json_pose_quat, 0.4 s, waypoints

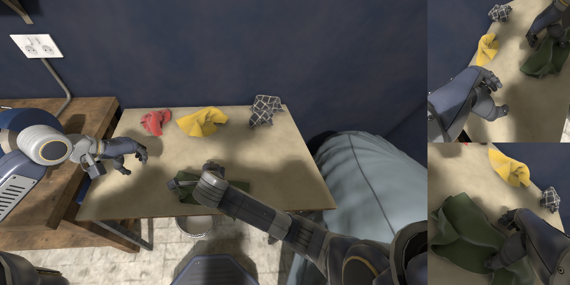R 399 0 817, 0 0 -100, 100 -8 0, 87, tips 15 -4 124, 21 98 125, 5 100 124, -12 95 122, -29 95 107. L 419 233 931, 0 0 -100, -77 64 0, 40, tips 15 -19 124, 21 -74 125, 4 -75 125, -13 -74 121, -28 -77 110. Base. Head -3 50. Camera 110 -3 1401, 64 -4 -77, -5 -100 0
{"right": {"position": [0.399, 0.000, 0.817], "rotation": [0.002, 0.736, 0.677, 0.000], "gripper": 0.087, "thumb": [0.015, -0.004, 0.124], "index": [0.021, 0.098, 0.125], "middle": [0.005, 0.100, 0.124], "ring": [-0.012, 0.095, 0.122], "little": [-0.029, 0.095, 0.107]}, "left": {"position": [0.419, 0.233, 0.931], "rotation": [0.002, 0.424, -0.906, 0.001], "gripper": 0.040, "thumb": [0.015, -0.019, 0.124], "index": [0.021, -0.074, 0.125], "middle": [0.004, -0.075, 0.125], "ring": [-0.013, -0.074, 0.121], "little": [-0.028, -0.077, 0.110]}, "base": [0.000, 0.000, 0.000], "head": [-0.054, 0.872]}

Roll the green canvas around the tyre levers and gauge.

{"right": {"position": [0.394, -0.007, 0.834], "rotation": [-0.012, 0.729, 0.684, 0.024], "gripper": 0.084, "thumb": [0.015, -0.003, 0.124], "index": [0.021, 0.096, 0.125], "middle": [0.004, 0.097, 0.125], "ring": [-0.013, 0.097, 0.122], "little": [-0.028, 0.098, 0.106]}, "left": {"position": [0.419, 0.234, 0.931], "little": [-0.028, -0.076, 0.109]}, "base": [-0.001, 0.000, 0.000], "head": [-0.065, 0.870]}
